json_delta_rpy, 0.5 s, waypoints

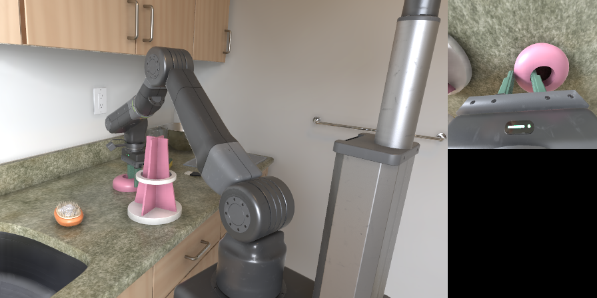R 696 -135 32, 0 0 -100, 100 -9 0, 34. Base. Camera -293 540 479, 62 -74 -25, -75 -66 8

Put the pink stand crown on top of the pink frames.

{"arm": {"position": {"x": -26.8, "y": -9.4, "z": 93.9}, "rotation": {"roll": 0.0, "pitch": 0.0, "yaw": 11.4}, "grip": 0.22}, "base": {"forward": 0.1, "left": -0.1, "turn_left": 0.0}}
